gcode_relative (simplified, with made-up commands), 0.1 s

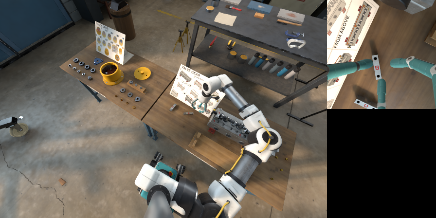R 596 -17 158, -1 -1 -100, -98 20 1, 34, tips 0 -23 200, 21 12 200, -20 12 200. Base. Camera 97 23 1009, 39 21 -90, 46 -89 0

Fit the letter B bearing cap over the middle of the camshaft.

G91 G1 X-1.5 Y13.8 Z-17.1 A0.1 B0.1 C9.3 S34.4
